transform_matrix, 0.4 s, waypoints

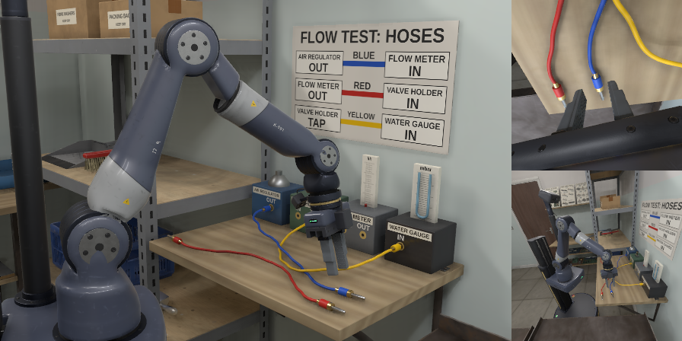R 525 5 920, 15 -20 -97, 79 61 -1, 34. Base. Camera 82 -961 1345, 26 94 -21, 96 -27 1
matrix: -0.597 0.789 0.149 0.525 0.763 0.615 -0.199 0.005 -0.249 -0.005 -0.969 0.920; gripper: 0.034
base: 0.000 0.000 0.000

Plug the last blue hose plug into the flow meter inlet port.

matrix: -0.563 0.813 0.151 0.534 0.786 0.582 -0.208 -0.008 -0.257 0.001 -0.966 0.875
